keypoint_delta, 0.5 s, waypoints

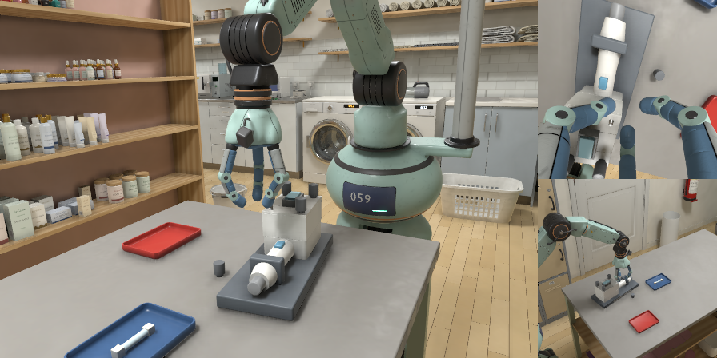R -28 206 658, -1 100 -1, -81 -1 59, 32, tips 0 -24 147, 21 12 146, -21 13 147. Base. Camera 1145, -1 26 97, 100 3 0

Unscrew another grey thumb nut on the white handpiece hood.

R567472507454500474549501526t500501499i500500500m500500499 B500500500
